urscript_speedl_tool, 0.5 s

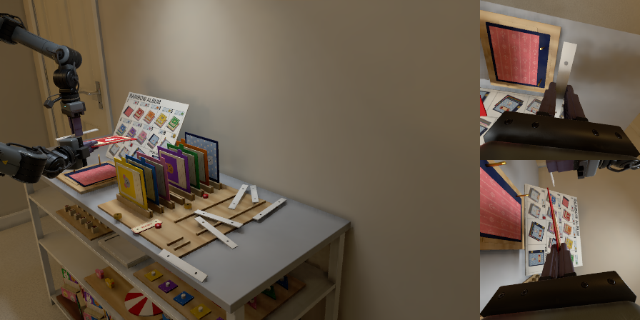R -498 387 1232, 26 5 96, -8 -99 7, 5. L -641 403 1454, 3 100 3, -71 0 71, 19. Base. Camera 555, 0 34 94, 100 1 0

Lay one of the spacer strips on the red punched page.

speedl(in_tool([0.092, -0.097, 0.038, 0.02, 0.00, -0.02]), a=5) # right
rq_move(255) # right
speedl(in_tool([0.001, 0.000, 0.066, 0.00, 0.07, -0.01]), a=5) # left
rq_move(216) # left
set_base([0.000, 0.001, 0.000])
